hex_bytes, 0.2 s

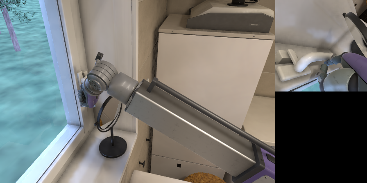R -228 361 610, -90 24 37, 40 81 43, 0, tips 33 78 94, 22 115 113, 5 29 74, -8 26 68, -19 29 64. Camera 1763, 0 51 86, 100 0 0

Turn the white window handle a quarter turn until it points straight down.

77272C79582D7B47D0FFF80080080081E7FD7F8800800800800800800800800800
